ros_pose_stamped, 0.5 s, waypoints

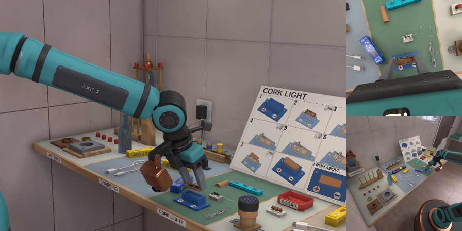R 360 -394 60, 37 -17 -91, -42 -91 0, 49. Camera -697 -794 491, 89 39 -22, 40 -91 1
pose: {position: {x: 0.3598, y: -0.3939, z: 0.0604}, orientation: {x: 0.955, y: -0.211, z: 0.205, w: 0.045}}
gripper: {position: 0.0493}

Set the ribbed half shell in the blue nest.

pose: {position: {x: 0.3597, y: -0.3941, z: 0.0459}, orientation: {x: 0.955, y: -0.211, z: 0.205, w: 0.044}}
gripper: {position: 0.0460}
